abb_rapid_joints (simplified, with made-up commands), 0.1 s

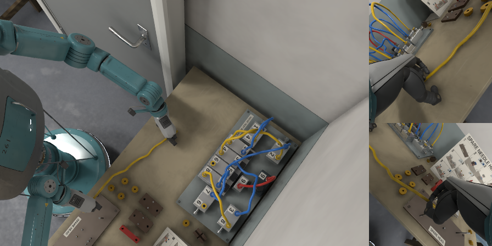R joints 51 42 -92 134 10 -106 111, 335 -171 77, 0 0 -100, 92 -40 0, 0, tips 18 39 106, 19 55 108, 6 45 63. L joints 46 18 -49 60 58 -48 -28, 565 115 -2, 0 0 -100, -66 75 0, 25, tips 17 -19 107, 17 -75 108, 6 -44 74. Torso joints 362. Base. Camera 679 -208 1406, -4 26 -97, 100 9 -1
T_ROB_R: MoveAbsJ [50.9,42.1,-92.4,133.9,10.4,-105.6,111.4], v10, fine, tool0;
T_ROB_R: g_MoveTo 0.0;
T_ROB_R: Set_thumb [17.8,39.3,106.2];
T_ROB_R: Set_index [18.7,54.8,108.1];
T_ROB_R: Set_middle [6.4,44.9,62.7];
T_ROB_L: MoveAbsJ [45.9,18.3,-48.8,60.2,57.6,-48.1,-28.4], v10, fine, tool0;
T_ROB_L: g_MoveTo 25.2;
T_ROB_L: Set_thumb [16.5,-19.3,107.2];
T_ROB_L: Set_index [16.5,-75.1,107.9];
T_ROB_L: Set_middle [6.1,-43.9,73.7];
Set_torso [362.1];
Set_base [0.0,0.0,0.0];

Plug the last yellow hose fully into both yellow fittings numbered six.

T_ROB_R: Set_thumb [22.1,66.1,83.6];
T_ROB_R: Set_index [25.9,27.7,84.0];
T_ROB_R: Set_middle [6.4,44.9,62.6];
T_ROB_L: MoveAbsJ [46.5,17.2,-48.9,58.4,57.7,-47.7,-29.0], v80, fine, tool0;
T_ROB_L: g_MoveTo 20.1;
T_ROB_L: Set_thumb [16.5,-22.5,106.5];
T_ROB_L: Set_index [16.5,-70.2,108.0];
T_ROB_L: Set_middle [6.1,-43.9,74.2];
Set_base [0.2,0.0,0.0];
